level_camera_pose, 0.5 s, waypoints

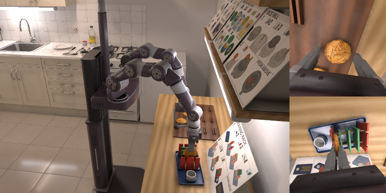R 253 849 1019, 1 100 1, 4 -1 100, 10. L 275 961 1487, 0 100 1, -99 0 15, 94. Base. Camera 998, 0 46 89, 100 0 0
R563712505501600501504499600010 L569740622500600501401500515094 B500500500

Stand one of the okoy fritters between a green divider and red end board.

R563719505501600500504500600010 L569743621500600500401500515094
